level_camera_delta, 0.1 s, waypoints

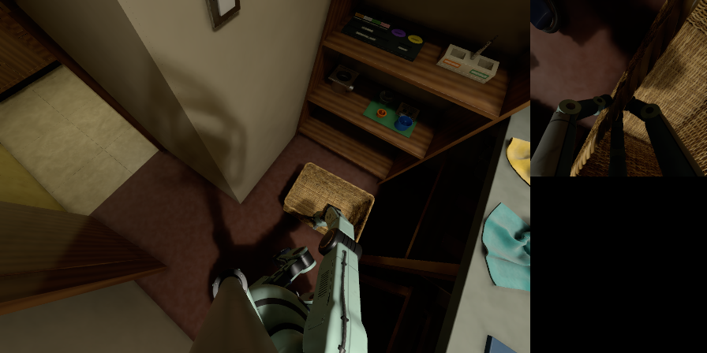R 328 1160 137, -4 100 -7, 54 8 83, 2, tips 0 -19 145, 5 -1 145, -4 0 145. Base. Head 62 69. Camera 1377, 0 93 36, 100 0 0

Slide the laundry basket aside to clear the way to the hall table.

R503498504501499500554t500541469i458479444m541479445 B527513500
